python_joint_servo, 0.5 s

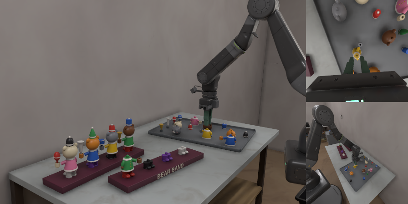R joints 10 42 93 0 45 4, 513 -146 82, 0 0 -100, -24 -97 0, 20. Torso joints 441. Base. Camera 254 1192 458, 37 -91 -21, -93 -38 2
arm.servo_j([0.175, 0.730, 1.623, 0.001, 0.787, 0.066])
arm.gripper.move(0.020)
torso.move(0.441)
base.move(0.000, 0.000, 0.000)

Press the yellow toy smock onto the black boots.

arm.servo_j([0.174, 0.772, 1.632, 0.001, 0.736, 0.067])
